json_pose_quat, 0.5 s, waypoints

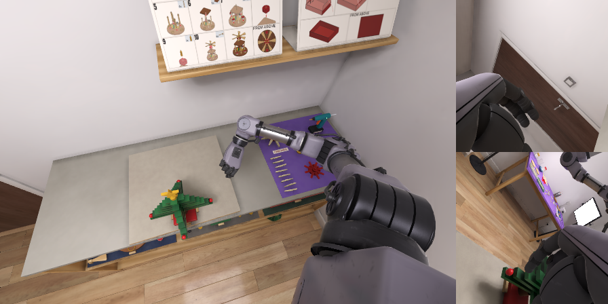R 381 -375 220, 38 28 -88, -44 89 9, 26, tips 15 18 124, 23 74 125, 5 44 74, -11 40 66, -27 37 59. L 478 295 395, 69 8 -72, -73 12 -67, 42, tips 15 -18 124, 23 -76 125, 5 -75 125, -13 -76 122, -34 -76 109. Base. Head -60 58. Camera 194 -60 944, 27 -46 -84, -87 -50 0
{"right": {"position": [0.381, -0.375, 0.220], "rotation": [0.224, -0.208, 0.947, 0.099], "gripper": 0.026, "thumb": [0.015, 0.018, 0.124], "index": [0.023, 0.074, 0.125], "middle": [0.005, 0.044, 0.074], "ring": [-0.011, 0.040, 0.066], "little": [-0.027, 0.037, 0.059]}, "left": {"position": [0.478, 0.295, 0.395], "rotation": [0.302, -0.625, 0.686, -0.216], "gripper": 0.042, "thumb": [0.015, -0.018, 0.124], "index": [0.023, -0.076, 0.125], "middle": [0.005, -0.075, 0.125], "ring": [-0.013, -0.076, 0.122], "little": [-0.034, -0.076, 0.109]}, "base": [0.000, 0.000, 0.000], "head": [-1.051, 1.006]}

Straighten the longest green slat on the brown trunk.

{"done": true}
